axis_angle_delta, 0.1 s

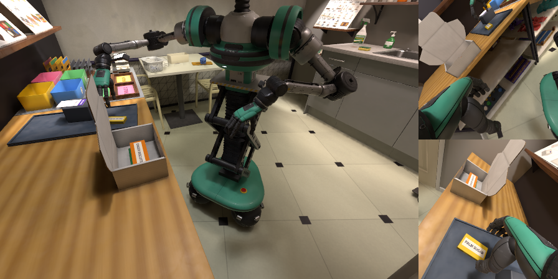R 482 -421 933, -1 -1 -100, 82 57 -1, 71, tips 15 4 124, 21 90 126, 4 90 125, -13 91 121, -27 91 109. L 323 161 868, 1 1 -100, -57 82 0, 73, tips 15 -3 125, 21 -90 126, 4 -90 126, -13 -91 122, -27 -92 108. Base. Camera 964 393 1291, -71 -42 -57, -51 86 0

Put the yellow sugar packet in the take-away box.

right position: -0.1 0.1 0.0; rotation: -0.72 -0.50 -0.48 0.3; gripper: 7.2; thumb: 0.0 0.0 0.0; index: 0.0 0.0 0.0; middle: 0.0 -0.1 0.0; ring: 0.0 0.0 0.0; little: 0.0 0.2 -0.1
left position: 0.0 0.0 0.0; thumb: 0.0 0.0 0.0; index: 0.0 0.0 0.0; middle: 0.0 0.0 0.0; ring: 0.0 0.0 0.0; little: 0.0 0.0 0.0
base: 0.0 0.0 0.0
